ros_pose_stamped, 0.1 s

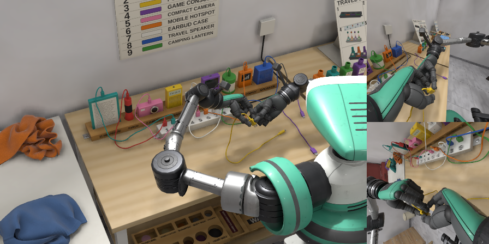R 476 14 161, -57 82 1, 55 39 -74, 4, tips 16 33 124, 16 59 126, 7 45 63, -10 43 56, -22 42 51. L 478 28 170, -61 -42 -68, -58 81 1, 12, tips 15 -28 125, 15 -66 125, 7 -44 74, -10 -41 66, -21 -39 59. Base. Camera -593 770 1324, 67 -31 -67, -41 -91 1
right_pose: {position: {x: 0.4764, y: 0.0142, z: 0.1613}, orientation: {x: -0.552, y: -0.436, z: -0.047, w: 0.709}}
right_gripper: {position: 0.0038}
right_thumb: {thumb_x: 0.0159, thumb_y: 0.0332, thumb_z: 0.1244}
right_index: {index_x: 0.0163, index_y: 0.0592, index_z: 0.1258}
right_middle: {middle_x: 0.0066, middle_y: 0.0448, middle_z: 0.0627}
right_ring: {ring_x: -0.0099, ring_y: 0.0431, ring_z: 0.0558}
right_little: {little_x: -0.0218, little_y: 0.0419, little_z: 0.0505}
left_pose: {position: {x: 0.4781, y: 0.0275, z: 0.1704}, orientation: {x: 0.281, y: -0.871, z: 0.118, w: 0.385}}
left_gripper: {position: 0.0117}
left_thumb: {thumb_x: 0.0152, thumb_y: -0.0280, thumb_z: 0.1245}
left_index: {index_x: 0.0149, index_y: -0.0657, index_z: 0.1254}
left_middle: {middle_x: 0.0067, middle_y: -0.0436, middle_z: 0.0740}
left_ring: {ring_x: -0.0103, ring_y: -0.0405, ring_z: 0.0662}
left_little: {little_x: -0.0212, little_y: -0.0393, little_z: 0.0595}
base: {forward: 0.0000, left: 0.0000, turn_left: 0.000}

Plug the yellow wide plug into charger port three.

right_pose: {position: {x: 0.4763, y: 0.0143, z: 0.1614}, orientation: {x: -0.553, y: -0.437, z: -0.047, w: 0.708}}
right_gripper: {position: 0.0000}
right_thumb: {thumb_x: 0.0171, thumb_y: 0.0444, thumb_z: 0.1213}
right_index: {index_x: 0.0177, index_y: 0.0480, index_z: 0.1219}
right_middle: {middle_x: 0.0066, middle_y: 0.0448, middle_z: 0.0626}
right_ring: {ring_x: -0.0102, ring_y: 0.0424, ring_z: 0.0561}
right_little: {little_x: -0.0214, little_y: 0.0419, little_z: 0.0504}
left_pose: {position: {x: 0.4776, y: 0.0279, z: 0.1708}, orientation: {x: 0.278, y: -0.873, z: 0.119, w: 0.383}}
left_gripper: {position: 0.0097}
left_thumb: {thumb_x: 0.0151, thumb_y: -0.0305, thumb_z: 0.1245}
left_index: {index_x: 0.0153, index_y: -0.0631, index_z: 0.1254}
left_middle: {middle_x: 0.0066, middle_y: -0.0438, middle_z: 0.0741}
left_ring: {ring_x: -0.0104, ring_y: -0.0405, ring_z: 0.0663}
left_little: {little_x: -0.0214, little_y: -0.0393, little_z: 0.0587}
base: {forward: -0.0001, left: -0.0001, turn_left: 0.000}
